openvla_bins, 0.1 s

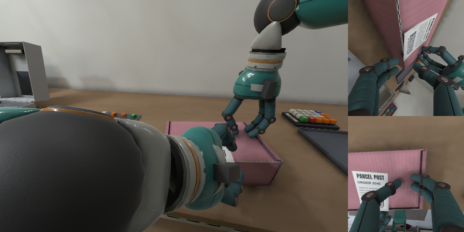R 173 34 330, 0 87 49, 100 0 -1, 19, tips 0 -18 145, 12 19 146, -12 18 146. L 102 80 235, 65 20 73, 9 -98 19, 30, tips 0 24 146, 12 -23 146, -12 -23 147. Base. Head 0 28. Camera 275, 0 -88 -47

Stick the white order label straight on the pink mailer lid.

128 128 128 128 128 128 41 128 128 128 128 128 128 128 128 128 128 128 128 128 128 128 61 128 128 128 128 128 128 128 128 128 128 128 128 128 128
